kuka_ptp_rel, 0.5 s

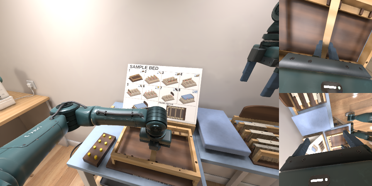R joints 133 26 -130 59 131 -97 -69, 548 -258 350, 0 0 -100, -100 0 0, 110. L joints 75 25 -83 111 62 -95 85, 429 44 75, 26 0 -97, 2 -100 0, 21. Torso joints 368. Base. Head 16 29. Camera 117 24 503, 84 24 -48, 27 -96 0

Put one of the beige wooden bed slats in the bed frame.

L: PTP_REL {A1 -0.16, A2 -0.06, A3 0.03, A4 -0.15, A5 -0.16, A6 0.03, A7 -0.11}
L: GRIP(0.0)
